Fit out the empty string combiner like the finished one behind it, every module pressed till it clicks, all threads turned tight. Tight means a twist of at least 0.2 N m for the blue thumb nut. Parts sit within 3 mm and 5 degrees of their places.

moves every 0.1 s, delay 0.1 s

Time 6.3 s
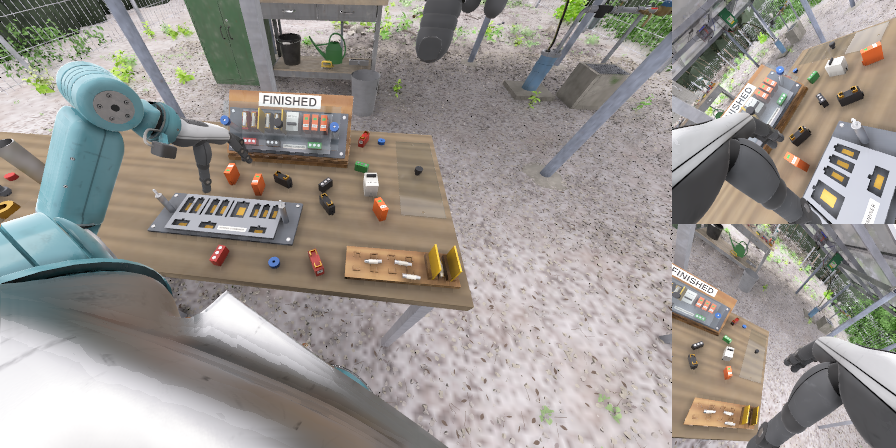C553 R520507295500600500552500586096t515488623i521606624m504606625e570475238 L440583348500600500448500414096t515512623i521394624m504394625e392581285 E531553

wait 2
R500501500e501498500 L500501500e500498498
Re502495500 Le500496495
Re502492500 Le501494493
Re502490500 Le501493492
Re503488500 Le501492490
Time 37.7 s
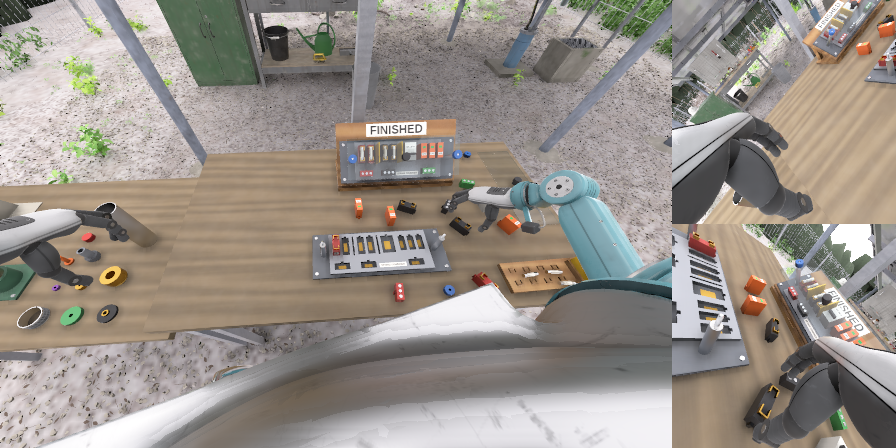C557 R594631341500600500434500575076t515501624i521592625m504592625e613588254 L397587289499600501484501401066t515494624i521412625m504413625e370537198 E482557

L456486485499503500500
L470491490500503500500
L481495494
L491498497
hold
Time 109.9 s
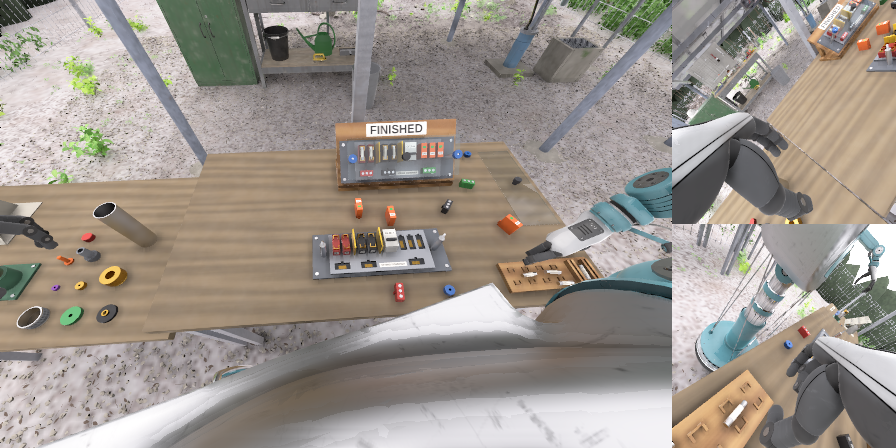C557 R624626305499600500403499477028t516517607i516577607m506543574e631528269 L379581283500600501479501402066t515494624i521412625m504413625e373530188 E482557

R508529498500505500500
R503519499500503500500
R500509500
hold
hold
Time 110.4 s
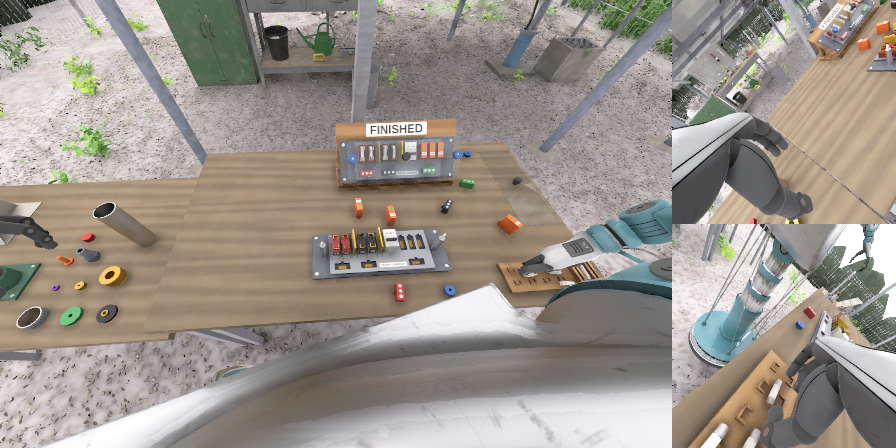C557 R630639303499600500401499487028t516517607i516577607m506543574e631536274 L379581283500600501479501402066t515494624i521412625m504413625e373530188 E482557

R500500500
hold
R499502500
R498505499499499500500
R498508499
R499509499
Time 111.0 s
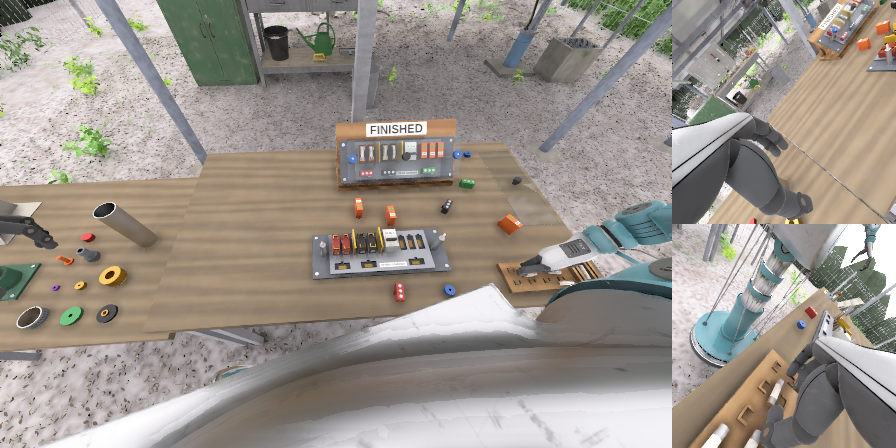C557 R629641303500600500401500486028t516517607i516577607m506543574e630537274 L379581283500600501479501402066t515494624i521412625m504413625e373530188 E482557

R499507500
R499504500
R500502500
hold
hold
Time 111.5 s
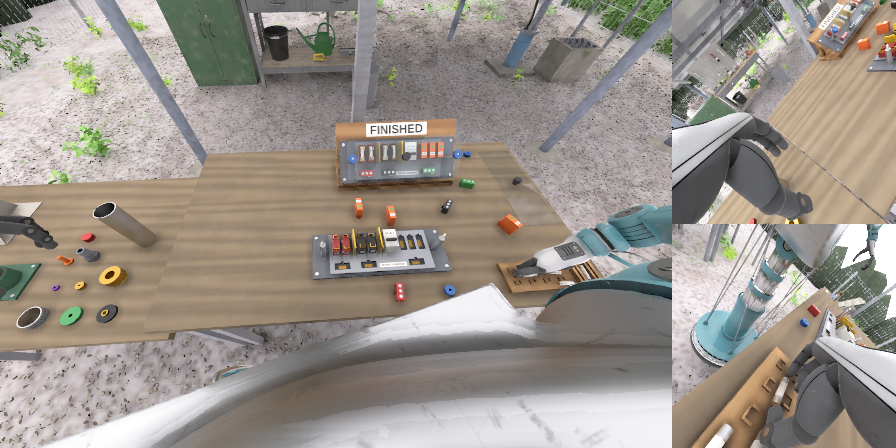C557 R629643303500600500401500486028t516517607i516577607m506543574e630539276 L379581283500600501479501402066t515494624i521412625m504413625e373530188 E482557

hold
Rt501505500i500495500
hold
Ri500495500
Rt500503500i500496500
hold
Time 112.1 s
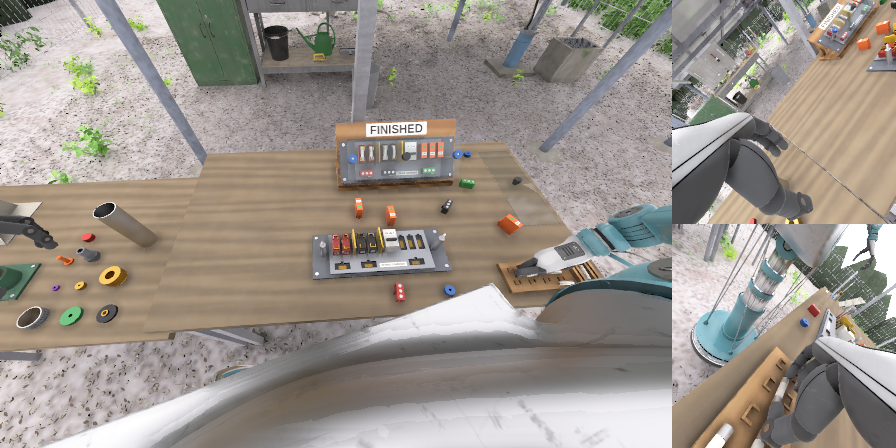C557 R629643303500600500401500486022t517521607i517572607m506543574e630539276 L379581283500600501479501402066t515494624i521412625m504413625e373530188 E482557

Rt500498500i500499500
Rt500500499i500498499m500500499
Rt500502499i500497499m500500497
R500498500
R500492500t500503499i500496499m500500497
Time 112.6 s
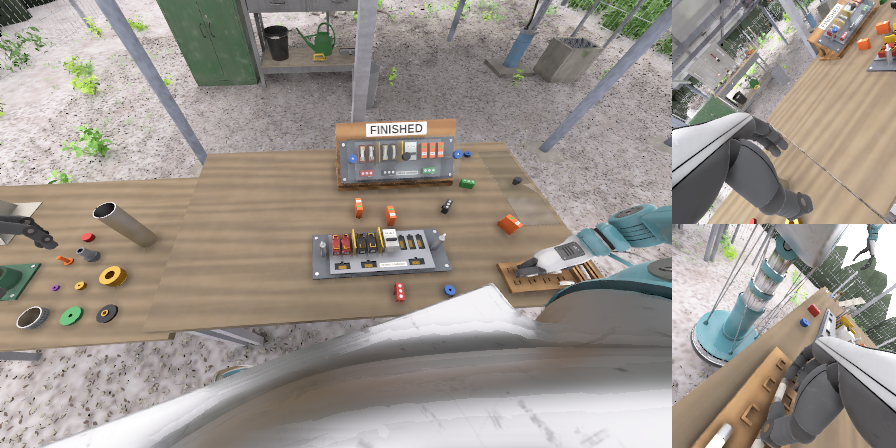C557 R629643303500600500401500486021t516521606i517570607m506543573e630539276 L379581283500600501479501402066t515494624i521412625m504413625e373530188 E482557

R498480500500499500500t501503499i501495499m500500497
R493466501500496500500t501504499m500500497
R481459504500491500500t500501501i499503501m500500504
R465461508500485500500t500500501i499504501
R471476507500488500500
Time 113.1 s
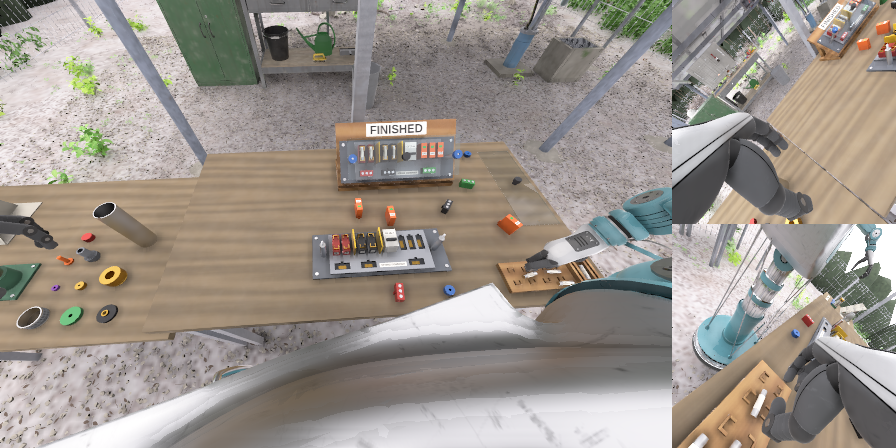C557 R625631304500600500402500480014t517525606i518566607m506543570e631530270 L379581283500600501479501402066t515494624i521412625m504413625e373530188 E482557

R488492503
R499500500500499501500
hold
hold
R509500498500501500500t500499500i500501500
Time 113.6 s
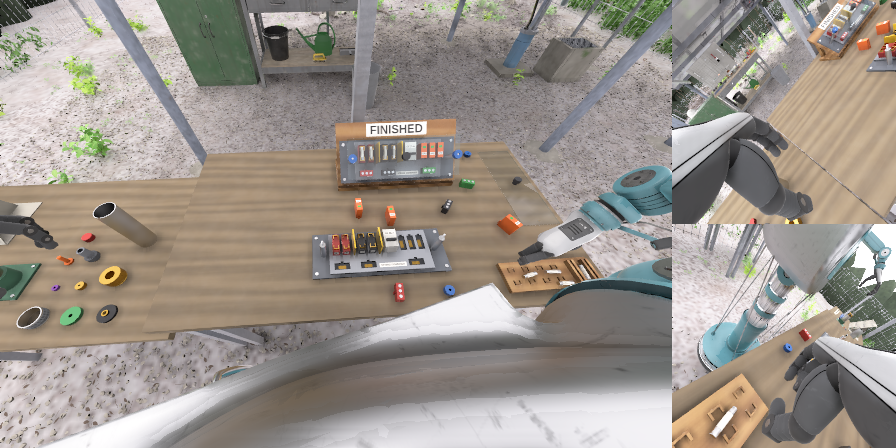C557 R618624305500600500405500469017t517524606i517569607m506543574e631526268 L379581283500600501479501402066t515494624i521412625m504413625e373530188 E482557

R518502496500503500500t499493500i499507500
R524512494500504500500t499492500i499508500
R524523494500504500500
R517528496500503500500
R508527499
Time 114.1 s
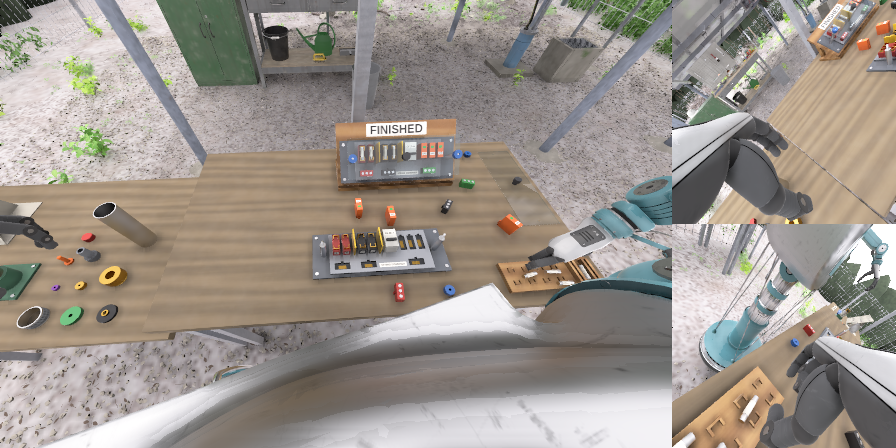C557 R627629303500600500404500474028t516517606i516577607m506543574e631530270 L379581283500600501479501402066t515494624i521412625m504413625e373530188 E482557

R503521500
R501514499500501499500
R500507499
hold
hold
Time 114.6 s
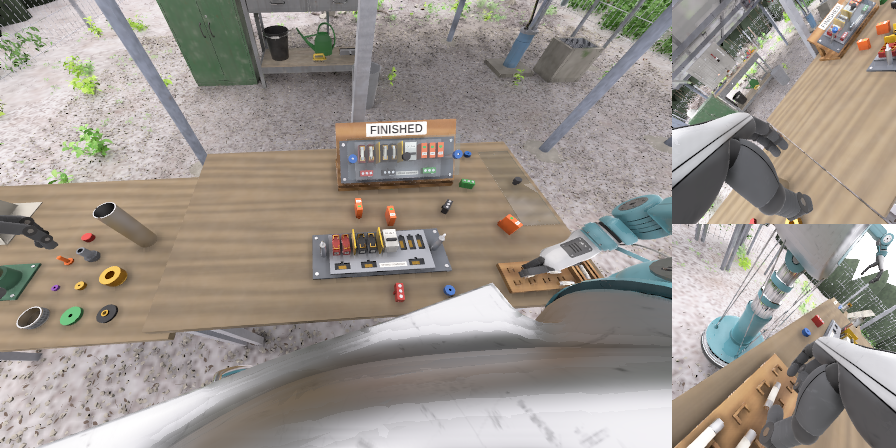C557 R629639303500600500403500476029t516517607i516578607m506543574e630536274 L379581283500600501479501402066t515494624i521412625m504413625e373530188 E482557

hold
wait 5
R500504500500500501500
R500508500500499501500
R500510500
R500510500
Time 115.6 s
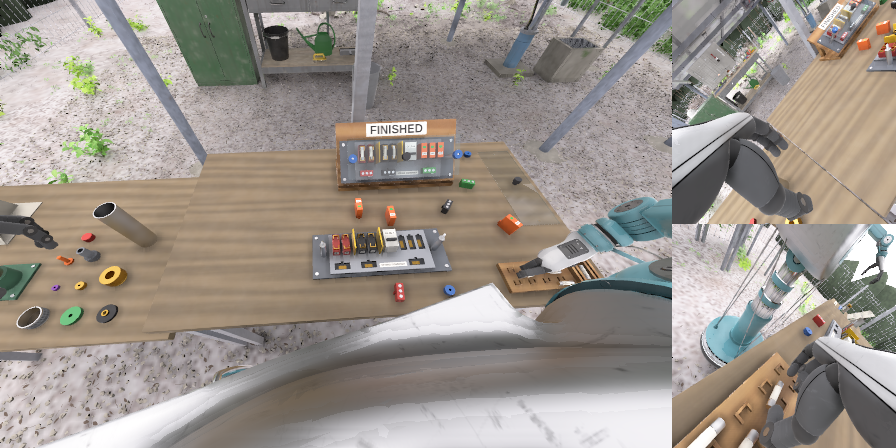C557 R629641303499600500403499475029t516517607i516578607m506543574e630538275 L379581283500600501479501402066t515494624i521412625m504413625e373530188 E482557

R500507500
R501504500
hold
hold
hold
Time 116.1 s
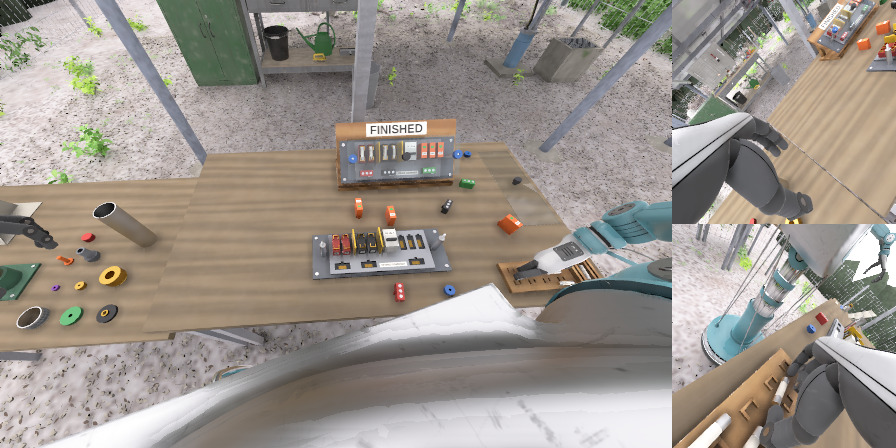C557 R629644303499600500403499475029t516517607i516578607m506543574e629540277 L379581283500600501479501402066t515494624i521412625m504413625e373530188 E482557

Rt501505500i501495500
hold
Ri501495500
Rt500503500i500496500
hold
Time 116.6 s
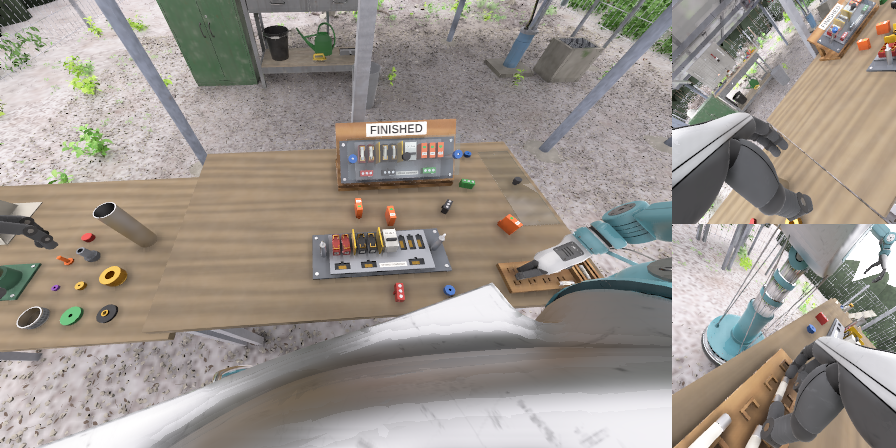C557 R629644303499600500403500475022t517521607i517572607m506543574e629540277 L379581283500600501479501402066t515494624i521412625m504413625e373530188 E482557

Rt500498500i500499500
Rt500500499i500498499m500500499
Rt500501499i501497499m500500497
Rt500501499i500499499
Rt500502500i500498500m500500497
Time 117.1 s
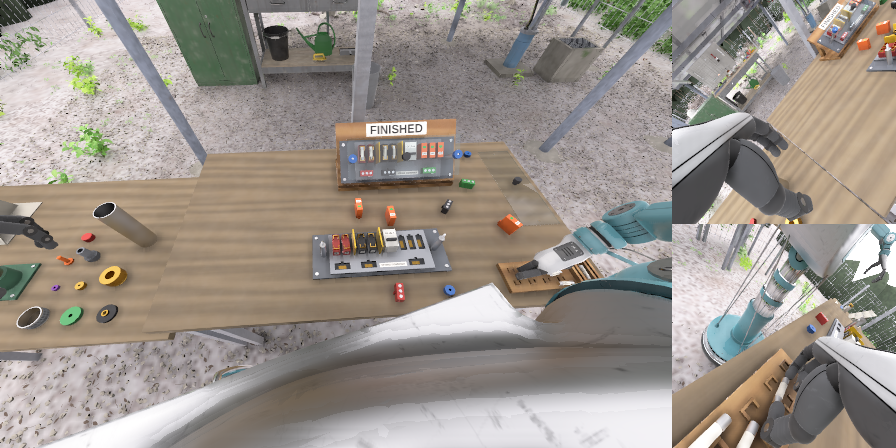C557 R629644303499600500403499475021t517521606i517571607m506544572e629540277 L379581283500600501479501402066t515494624i521412625m504413625e373530188 E482557

Rm500500497
hold
Ri500497499
Ri500499500
Rt500499500i500500499m500500501
Ri500501500
Rt500498500i500502500
Rt499497500i499502500
Rt498497500i500503500
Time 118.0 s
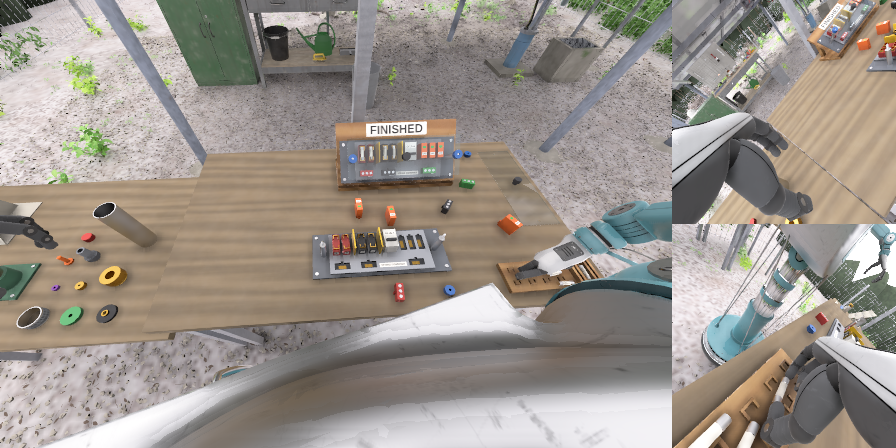C557 R629644303499600500403499475022t516520607i517572607m506544570e629540277 L379581283500600501479501402066t515494624i521412625m504413625e373530188 E482557

Rt500499500m500500501
Ri500502500m500500503
R500501500500500501500m500500503
R500501500499500502500m500500503
R501501500499500503500
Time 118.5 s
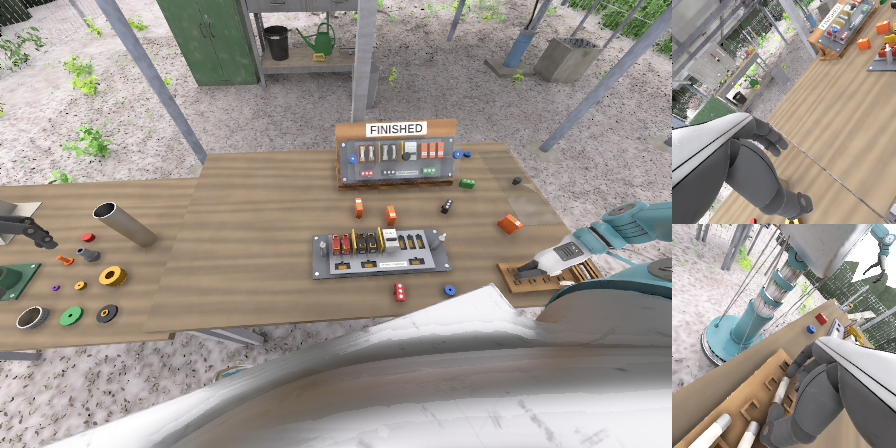C557 R629644303498600500403498475026t516518607i517575607m506543572e629541277 L379581283500600501479501402066t515494624i521412625m504413625e373530188 E482557

hold
hold
hold
Rt500505500i500495500
hold
Ri500495500
